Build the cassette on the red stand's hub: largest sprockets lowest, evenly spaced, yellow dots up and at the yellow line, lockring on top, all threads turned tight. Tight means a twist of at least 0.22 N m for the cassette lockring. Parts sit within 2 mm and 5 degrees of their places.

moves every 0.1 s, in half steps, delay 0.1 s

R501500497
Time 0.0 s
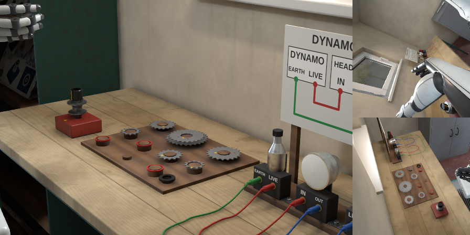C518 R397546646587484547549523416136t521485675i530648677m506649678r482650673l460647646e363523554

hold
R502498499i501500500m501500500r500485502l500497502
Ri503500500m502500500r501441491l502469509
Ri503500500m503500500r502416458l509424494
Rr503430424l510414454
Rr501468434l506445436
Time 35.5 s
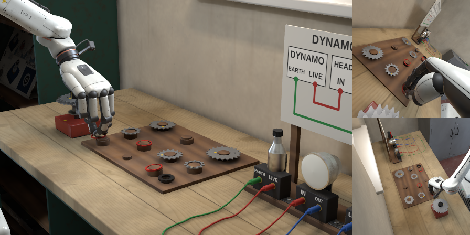C518 R444630631503600498573497432008t521548676i534577678m509577678r486557594l469555585e372525567

Rt502518495i498494497m500494496r500500496l501501496
Rt503528490i497489495m499489494
Rt502525490i498489495m499489494r500500496l501501496
Rt499494503i501501501m500503503r500500503l500499503
R495502503t499497503m501503503
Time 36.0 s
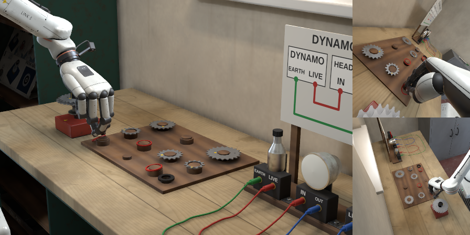C518 R444631631502600498573497432000t522560674i533572677m508570675r486557590l470557580e372525567

R489508506t499499502
R489512508t500504501m500501501
R490516512t501510497i499495498m499496498r500500499l501500499
R495520516t502520492i497489496m499490495r500500496l501501496
R504510516t502518493i498491497m499491496
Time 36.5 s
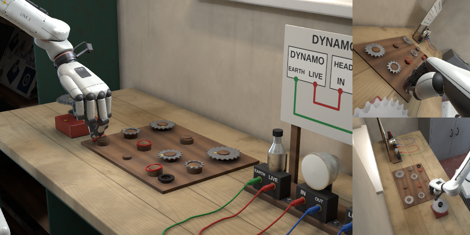C518 R442633633502600498573497432000t521559676i533573678m509572678r486557593l470555584e373525569

R508502514t502514495i498493498m500494497r500500496l501501496
R510502515t501506498i499496499m500496499r500500496l501501496
R512502514t500500499i500501500m500501500r500500496
R515502515t500500499m499502500r500501496l500501497
R512502514t500502499m499501500
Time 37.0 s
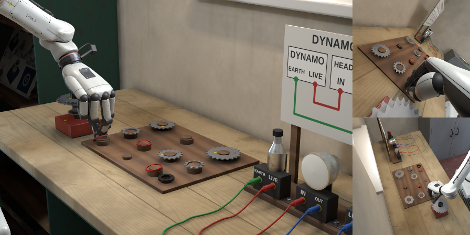C518 R444634638502600498573497432000t521558676i533572678m509571678r486557587l470557578e375527574

R511502512r499502499l500500499
Ri500499500l500500501
Rr499501501
Rt500503500m501499500r500500501
Ri500498499l501499501
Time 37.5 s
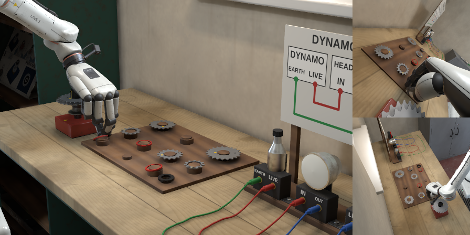C518 R446635640502600498573497432000t521558676i534573678m508572678r486559585l469558577e377528576

R499496498i500499499
R499480498t500496500i500505500m500505500r500500502l501499502
R501462497500498500500t500485500i501514501m500515500r500500503l501498503
R498462492501486502500t500478501i501518501m500521500r500501505l500499506
R496472484501474502500t500482500i500517500m500519500r500501504l500499505
R494480480503468501500i499512499r500500503l500500503
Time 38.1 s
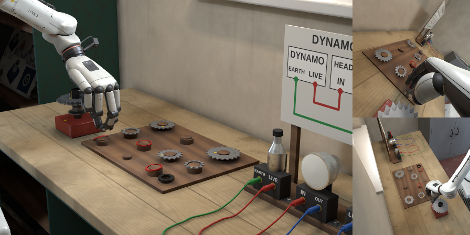C518 R446629640502600498576498436019t522546677i535585679m509586678r486558589l470555581e375526572

R495488482503468501500r500499502
R495492482501468502500i500503500
R497492481501466502500r500499501
R497492481502466499500r500499501
R495492482502470499500
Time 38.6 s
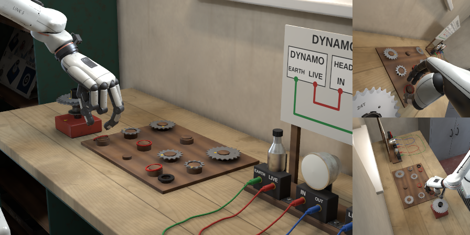C518 R445626635500600499593499463040t522536676i534597678m509597678r486558593l469555584e368524558

R495494487503476501500
R497496490501484502500
R499498494500492500500
R500498496
hold
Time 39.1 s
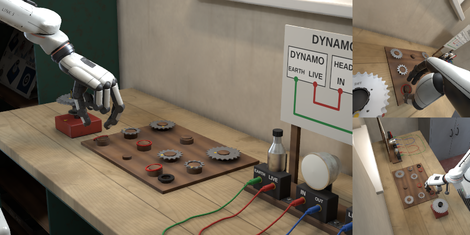C518 R444625632500600500598500482040t521536676i534597678m509597678r486557593l470555584e363523550

hold
R502500499500506500500t500502500i500497500m500497500
R502500499500514500500t500504500i500495500m500495500
R501500497500524500500t500504500
R501502497500530500500t500504500i500495500m500495500
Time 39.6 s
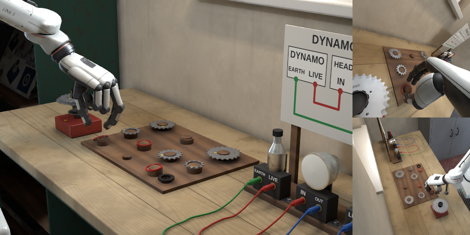C518 R444625632500600500597500477035t522538676i534594678m509594678r486557593l470555584e364523551

R502504499497534499500t500503500i500495500m500496500
R504502498497534499500t500503500
R504502498498534501500t500503500
R503502496500534500500t500507499i499497499m500496499r500500499l501500499
R503504496499534498500t499501500i499500500m500499500r500500501l501500501
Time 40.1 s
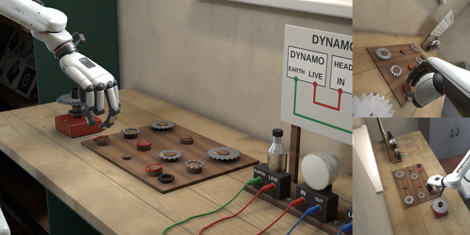C518 R445625632501600500585499448024t522543676i534588678m509589678r486557593l470555584e369524560

R502502499497536499500t500504499i500498499m500498499r499500500l501500500
R502502499498534501500t500498501i500501501m500502501r500500501l500500501
R504504498498534501500
R503504496498534501500
R503504496498532501500
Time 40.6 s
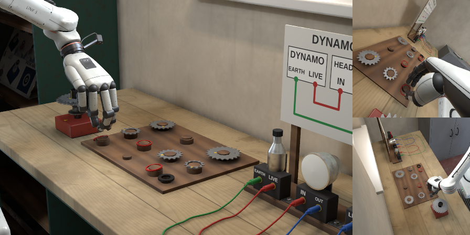C518 R445626632501600499563498423021t522545677i533587678m509588678r486557594l470555585e374526570

R503504496500528500500
R501506497500522500500
R501510497
R501514497498504501500
R499512498
